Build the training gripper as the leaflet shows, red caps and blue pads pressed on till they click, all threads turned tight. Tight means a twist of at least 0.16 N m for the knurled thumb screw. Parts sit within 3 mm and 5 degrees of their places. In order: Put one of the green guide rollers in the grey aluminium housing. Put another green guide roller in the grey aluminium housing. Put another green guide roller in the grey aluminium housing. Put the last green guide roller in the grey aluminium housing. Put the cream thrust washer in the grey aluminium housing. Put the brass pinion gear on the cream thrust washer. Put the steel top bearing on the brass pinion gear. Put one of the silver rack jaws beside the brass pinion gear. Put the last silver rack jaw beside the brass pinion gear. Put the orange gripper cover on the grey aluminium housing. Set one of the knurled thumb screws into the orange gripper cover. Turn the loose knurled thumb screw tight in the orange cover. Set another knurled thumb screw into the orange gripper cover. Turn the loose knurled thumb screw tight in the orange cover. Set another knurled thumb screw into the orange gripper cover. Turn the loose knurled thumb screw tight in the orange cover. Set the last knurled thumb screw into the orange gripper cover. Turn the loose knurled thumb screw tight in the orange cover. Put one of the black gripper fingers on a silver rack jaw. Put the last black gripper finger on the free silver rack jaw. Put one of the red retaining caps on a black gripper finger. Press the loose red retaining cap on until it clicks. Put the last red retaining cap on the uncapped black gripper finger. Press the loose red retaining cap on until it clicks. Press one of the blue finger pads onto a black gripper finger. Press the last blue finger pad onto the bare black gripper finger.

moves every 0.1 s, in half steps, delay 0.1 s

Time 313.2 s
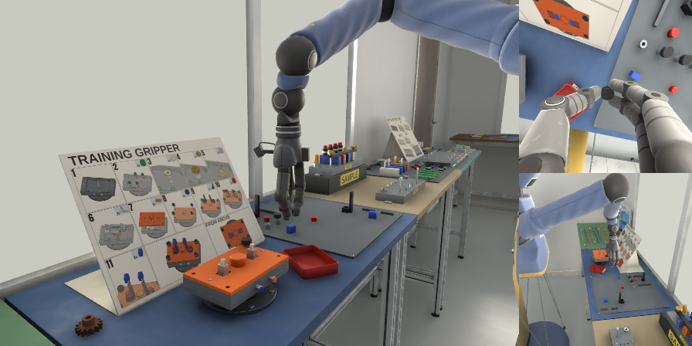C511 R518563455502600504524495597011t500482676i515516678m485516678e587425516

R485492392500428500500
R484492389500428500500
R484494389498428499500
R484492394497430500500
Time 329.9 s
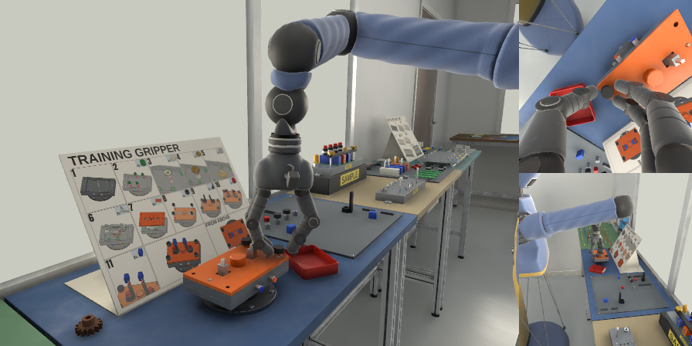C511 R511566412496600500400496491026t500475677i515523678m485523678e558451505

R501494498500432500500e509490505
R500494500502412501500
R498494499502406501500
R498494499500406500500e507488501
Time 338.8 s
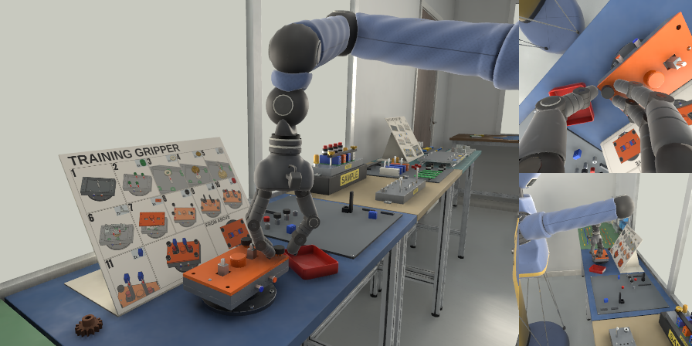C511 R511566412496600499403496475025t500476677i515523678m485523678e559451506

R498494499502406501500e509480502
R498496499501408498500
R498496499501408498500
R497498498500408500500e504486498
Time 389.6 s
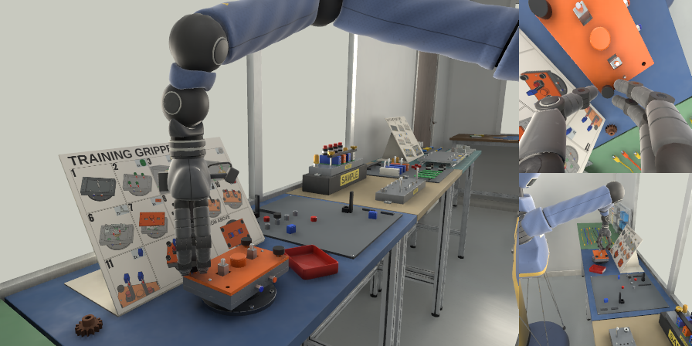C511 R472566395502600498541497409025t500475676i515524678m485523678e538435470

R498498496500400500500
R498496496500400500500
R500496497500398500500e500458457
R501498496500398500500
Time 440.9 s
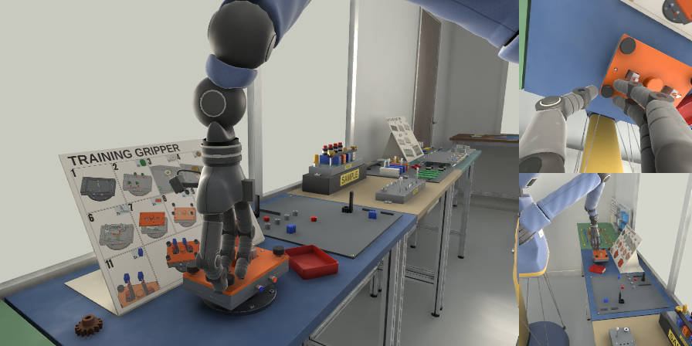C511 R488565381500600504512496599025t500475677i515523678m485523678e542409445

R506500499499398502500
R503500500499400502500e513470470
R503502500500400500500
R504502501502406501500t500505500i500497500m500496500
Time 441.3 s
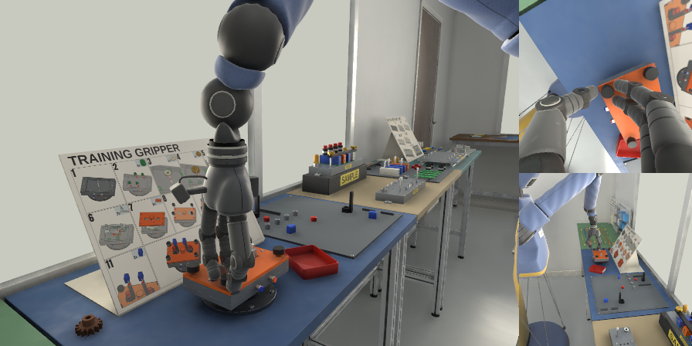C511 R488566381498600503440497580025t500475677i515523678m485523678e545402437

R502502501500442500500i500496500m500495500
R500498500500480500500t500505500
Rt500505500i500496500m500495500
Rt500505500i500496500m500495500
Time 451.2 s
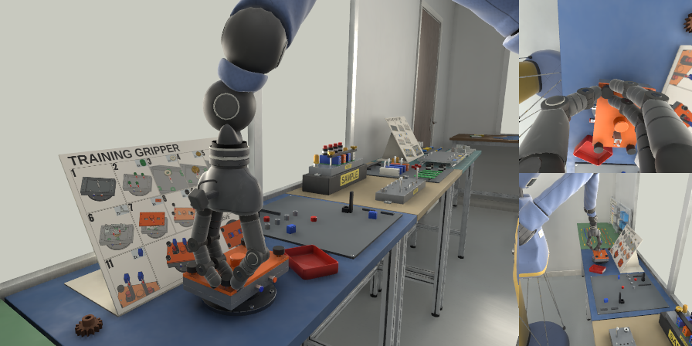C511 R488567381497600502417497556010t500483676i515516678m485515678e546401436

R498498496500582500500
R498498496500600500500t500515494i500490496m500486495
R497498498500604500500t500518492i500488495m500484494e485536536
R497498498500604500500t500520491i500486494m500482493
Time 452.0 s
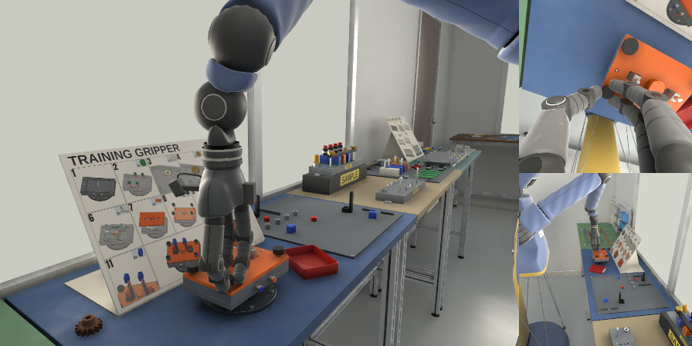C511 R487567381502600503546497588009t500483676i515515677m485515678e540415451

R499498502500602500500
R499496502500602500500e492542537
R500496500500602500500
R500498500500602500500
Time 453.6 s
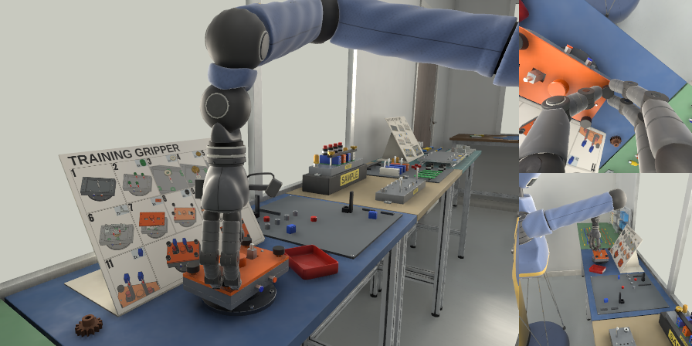C511 R488567383498600496470496405009t500483676i515515677m485515678e537449477

R504496495498592499500t500520491i500487495m500483493
R500498497500560500500m500481492
R498496499500524500500i500489495
hold
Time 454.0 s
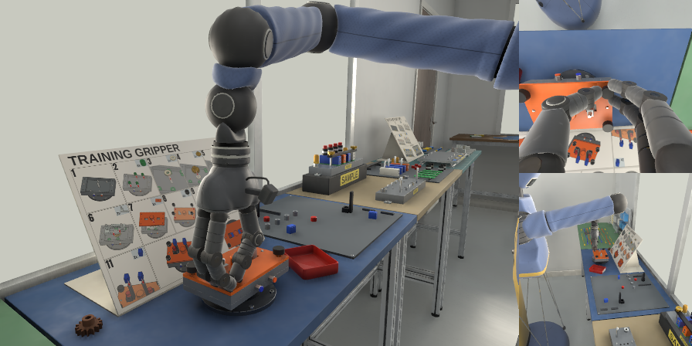C511 R489567382497600497432496426009t500483676i515513677m485516679e537453478

hold
R498498499500514500500e504476495
R498496499500524500500e504462488
R498496499500518500500
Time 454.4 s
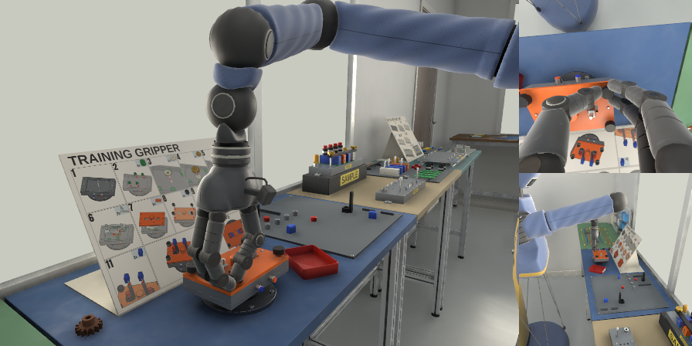C511 R489567382497600497426496433008t500484676i515512677m485516679e537449477

hold
Ri500491496e502498501
R498496499500502500500
hold
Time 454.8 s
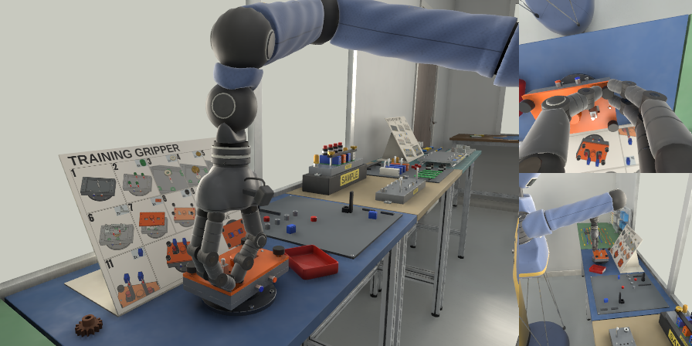C511 R489567382497600498424496435008t500484676i515512677m485516679e537448476

hold
R498496499500514500500e504480495
R498496499500524500500e504466488
R498496499500518500500
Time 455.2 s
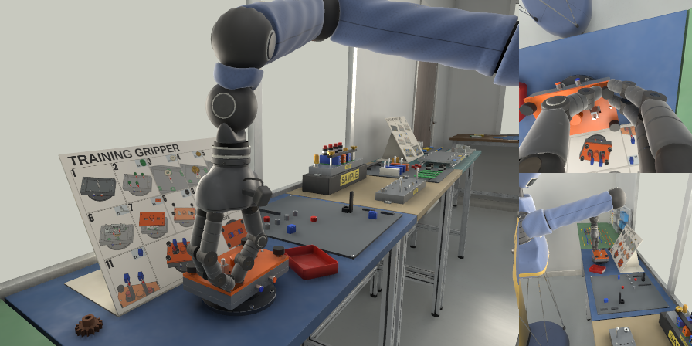C511 R489567382497600498418496442008t500484676i515512677m485516679e537444475

R498496499500508500500e503492500
Re503494500
hold
hold
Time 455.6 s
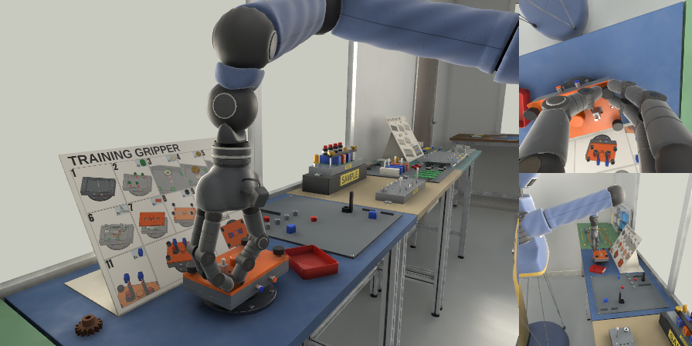C511 R489567382497600498416496445010t500483677i515513677m485517679e538442474

Rt500515494i500493497m500485494
Rt500505498i500498499m500495498
Rt500499500i500501500m500501500
Rt500498500i500502500m500502500
Rt500497500i500504500m500503500
Rt500496500i500505500m500504500
Rt500494499i500508500m500506499
Rt500496500i500509501m500504500
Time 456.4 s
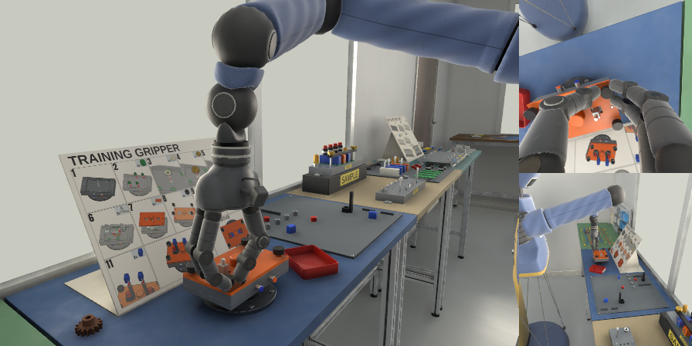C511 R488566382497600498416496445018t500479677i515517677m485520679e538442474

Ri500508501m500502499
Ri500503501
hold
R501490498i500498500
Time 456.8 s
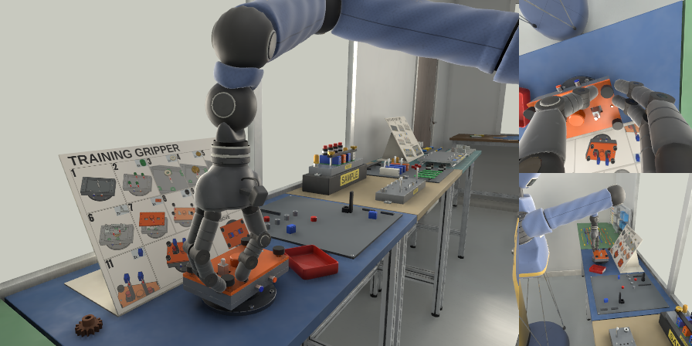C511 R488566382497600498416496445026t500475677i515525678m485523678e538442474

R501476498
R501458498i500499500
R503448502500498500500t500503500i500497500m500498500
R507456521500488500500t500504498i500497499m500497499
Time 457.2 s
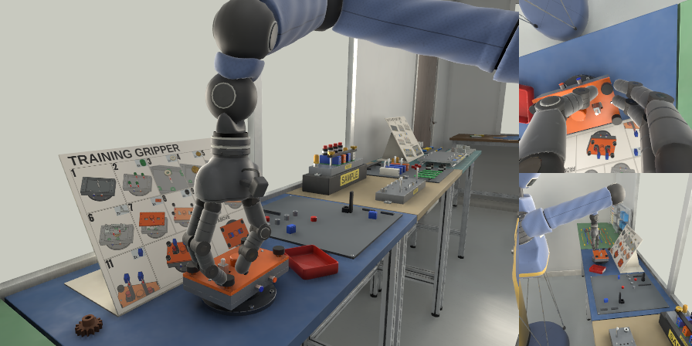C511 R488560383496600498417496445025t500475677i515523678m485523678e540438475

R513472543500476500500t500502500i500498500m500498500
R520488569500462500500t500504499i500497499m500497499e544480554
R527498589500452500500t500499501i500500501m500499501e556482568
R531500600500446500500t500503499i500497499m500498499e564486577
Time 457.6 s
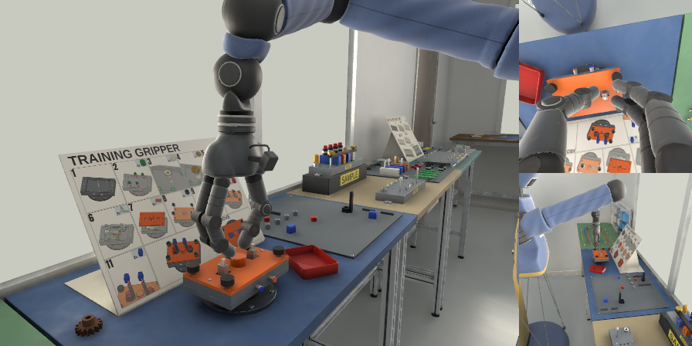C511 R492556394497600497430496428019t500479676i515520678m485520677e549433486

R530500602500444500500t500498501i500501501m500501501e567488574
R529502600500444500500e566490569
R530502602500444500500m500501501e568490565
R530502602502442501500
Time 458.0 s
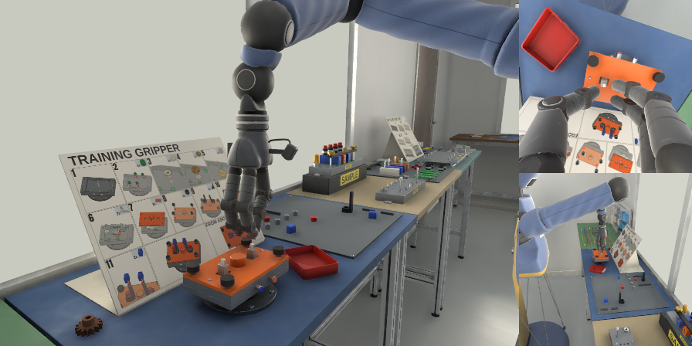C511 R498556417498600495466495406020t500478677i515520678m485521678e565430502

R529502600503444500500
R528502600501444498500
R528500600501444498500e567488544
R527500602502444501500e568486540
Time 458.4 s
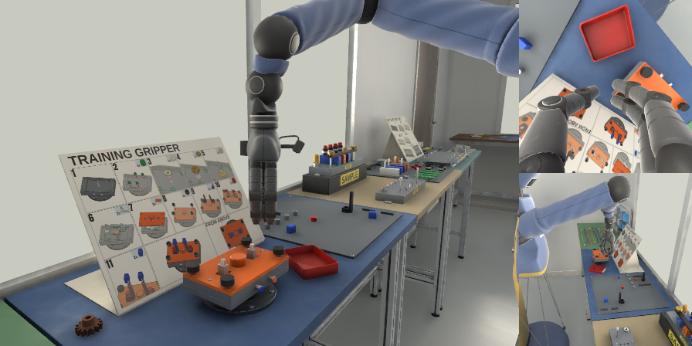C511 R505557439500600494508494400020t500478677i515521679m485521678e580428514

R526500601502444501500e563490536
R519502600501444498500e552496530
R510502601503444500500e544492521
R501502600503444500500e536490515
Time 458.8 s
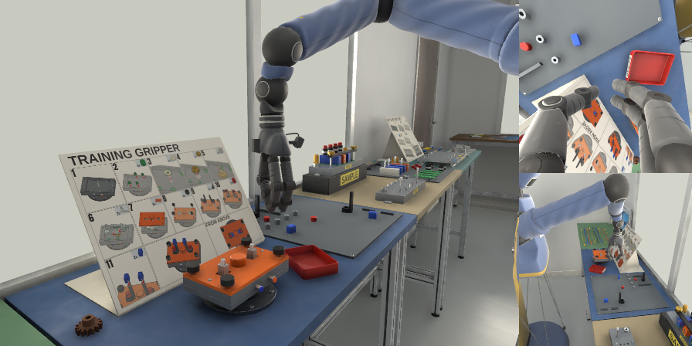C511 R509558462502600494548494413020t500478677i515521679m485521678e593425520

R495500598503444500500e527492511
R487500599502442501500
R479500602502442501500e512520517
R473500600503444500500e501530516
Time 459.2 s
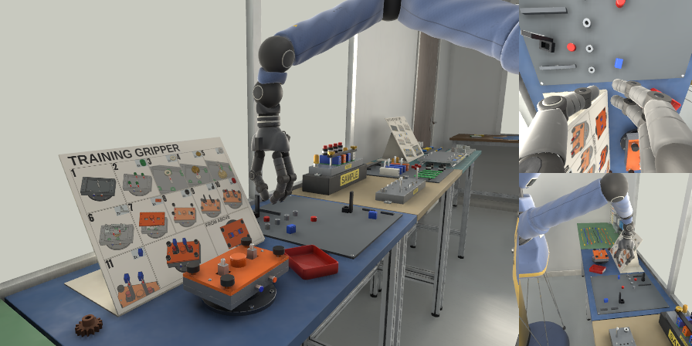C511 R508559485504600495581494441020t500478677i515521679m485521678e598425523

R470502598503444500500e493538515
R469502590503448500500e488528509
R472502579503454500500
R478498561504464501500
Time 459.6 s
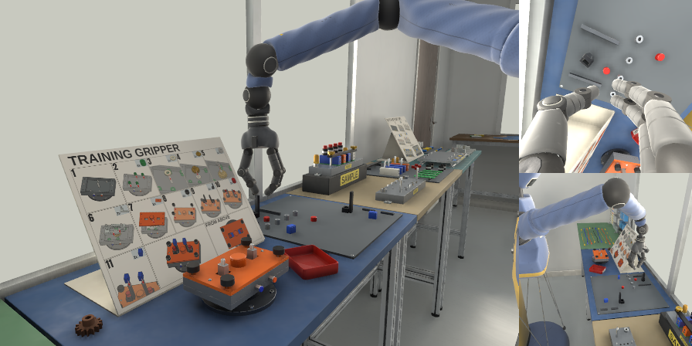C511 R501560506506600497597494477020t500478677i515521679m485521678e596430525

R484500543503474502500e489518501
R491506521502486501500e494532511
R498512506502494501500e493534512
R498510499e494522508
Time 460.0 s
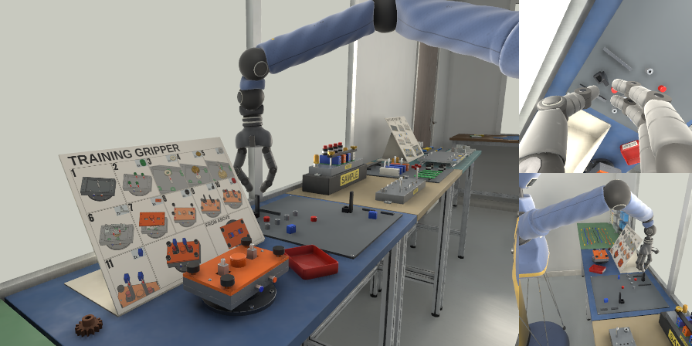C511 R498561514506600498600494493020t500478677i515521679m485521678e595434526

Re495514504
R501498496
hold
hold
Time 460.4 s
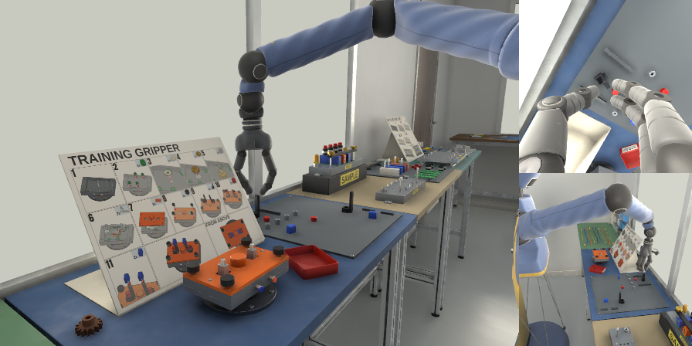C511 R498562514505600499600494494020t500478677i515521679m485521678e595435526

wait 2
R502504497501502498500
R505512496502504497500
R505520496
R502522497
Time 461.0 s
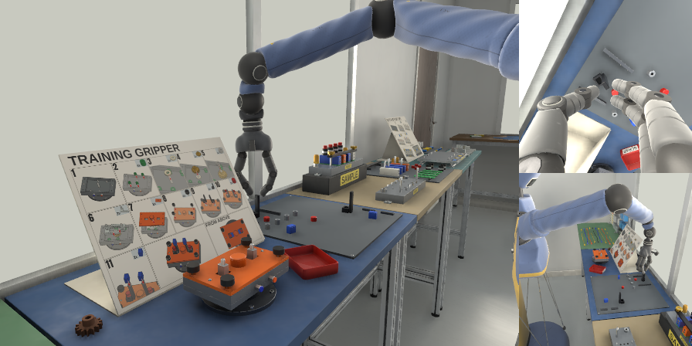C511 R499565514507600500599493492020t500478677i515521679m485521678e594436526

R501518496
R500510497
R500504497
hold
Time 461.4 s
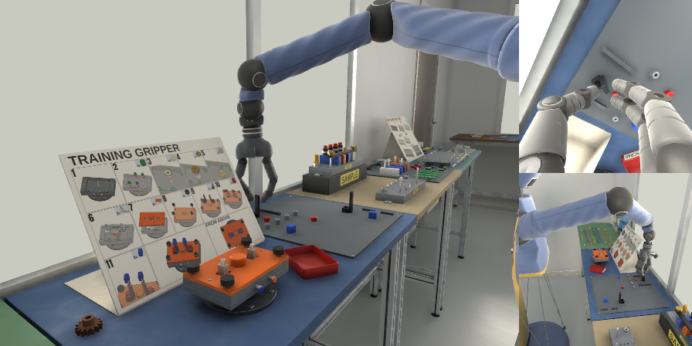C511 R499568514507600500599493492020t500478677i515521679m485521678e593438527

Rt500505500i500495500m500495500
R502496497t500506500i500494500
Ri500494500m500494500
Rt500506500i500494500m500494500
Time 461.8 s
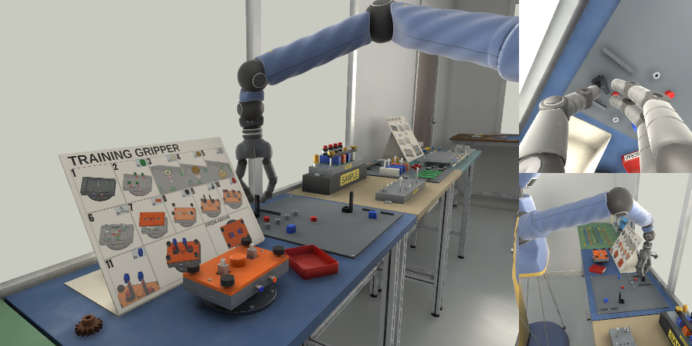C511 R499569514507600500599493492012t500482677i515517679m485517678e594438527

Rt500506500i500494500m500494500
Rt500506500i500494500m500494500
Rt500506500i500494500m500494500
Rt500502499i500497499m500498499
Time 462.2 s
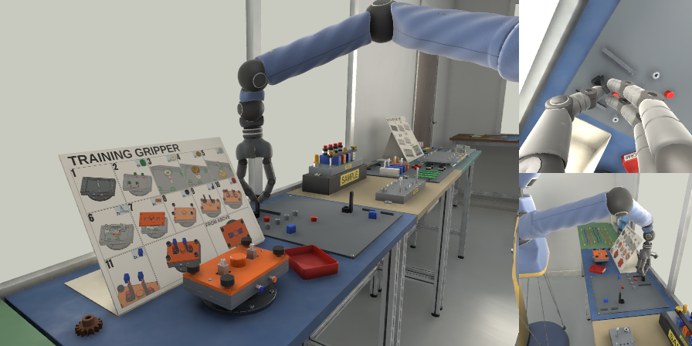C511 R499569514507600500599493492000t500488677i515511679m485510678e594438527

Rt500504497i500495497m500498498
Rt500505497i500494496m500498498
Rt500507497i500493497m500497499
hold
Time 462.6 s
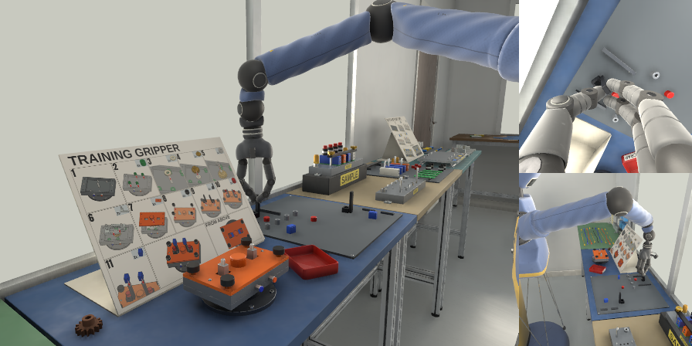C511 R499569514507600500599493492000t500489676i515511678m485507677e594438527

hold
R500488497i500492497
R500478497
R501464496
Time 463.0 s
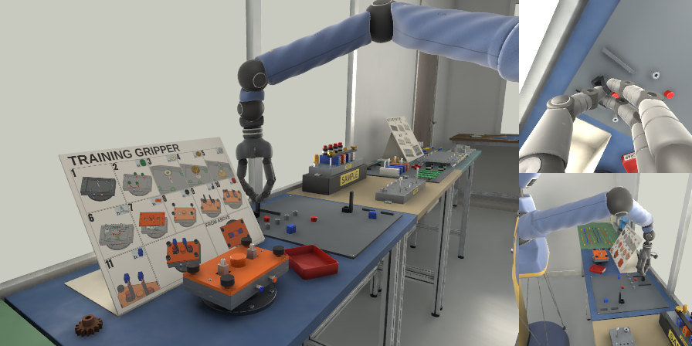C511 R499567514507600500599493492000t500490676i515511679m485506677e594437527

R504454488
R512460471500498500500
R522472452500496500500e510482497
R534480430501494498500e510482497
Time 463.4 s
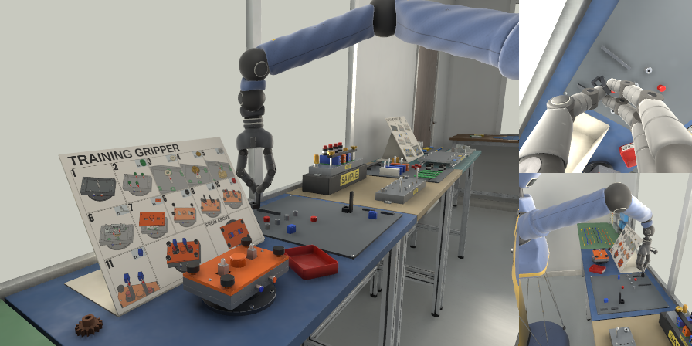C511 R501560510506600500600494493000t500490676i515511679m485506677e597433526

R543482412501492498500e511484499
R545484403498492499500e510486497
R543482402498492499500
R536482401500492497500
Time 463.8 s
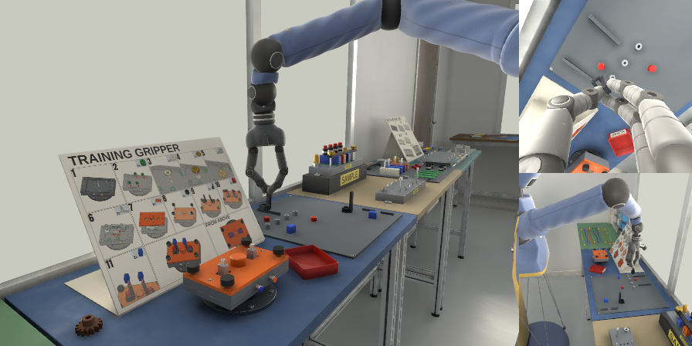C511 R510557492506600501600494498000t500490676i515511679m485506677e599428525

R529484401500492497500
R516484401500492497500
R507484399498492499500e464488475
R497484399498492499500e454486467
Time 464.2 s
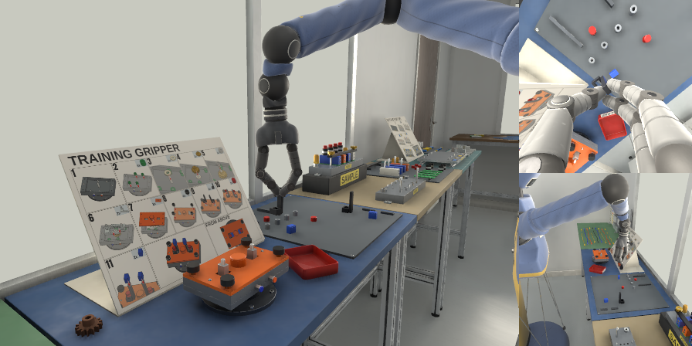C511 R515553472507600502600493505000t500490676i515511679m485506677e594425521

R487484399500494497500e445490463
R475484402500494497500e437490454
R466484403498492499500
R462482402498492499500
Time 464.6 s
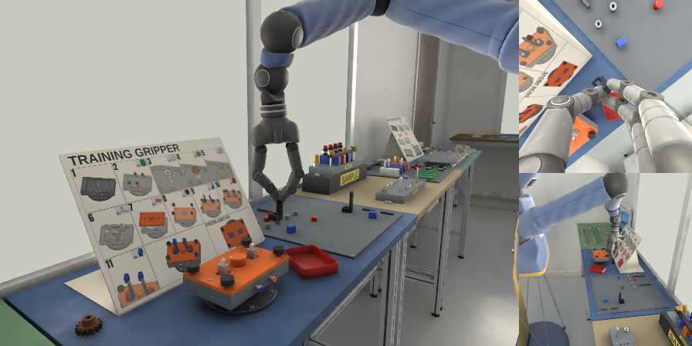C511 R511550451508600503599492510000t500490676i515511679m485506677e580421510

R459484400500492500500
R459484400500492500500e432494435
R460484401500492500500e436492433
R459482400500492500500e437494428
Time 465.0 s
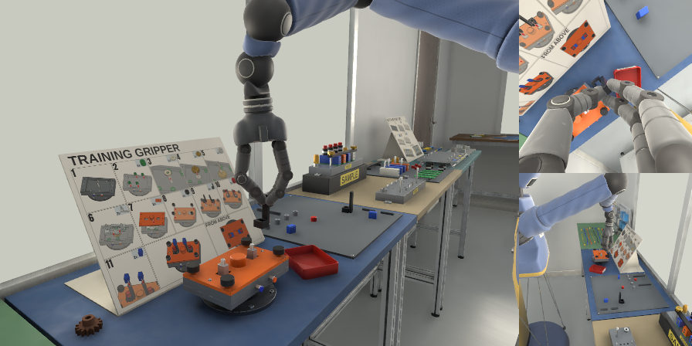C511 R502547430509600504598491516000t500490676i515511679m485506677e565419495

R457484401500492500500e439498428
R459486403500492500500e444500429
R459484405500492500500e448500427
R465486417500494500500e456500436
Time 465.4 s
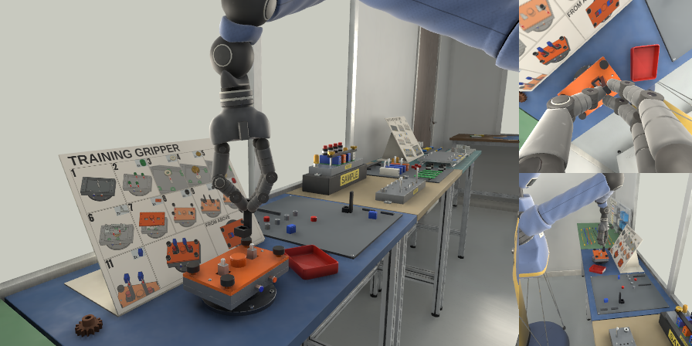C511 R493544409509599505597490522000t500490676i515511679m485506677e552418478

R473490431499494502500e465502447
R480502451499496502500e473508464
R489516471
R497522488
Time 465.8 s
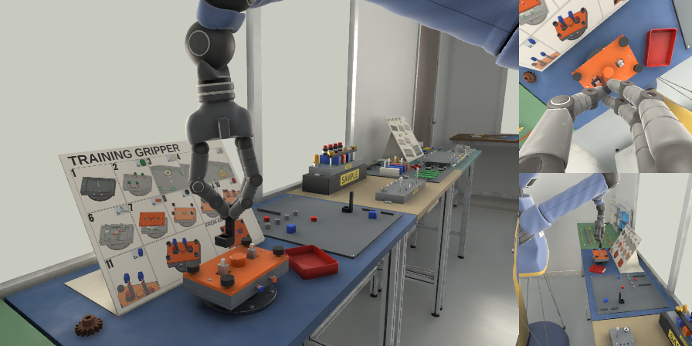C511 R487544396509599505596490525000t500490676i515511679m485506677e546419469

R499518494
R501510498
Rt500504499i500491497
hold
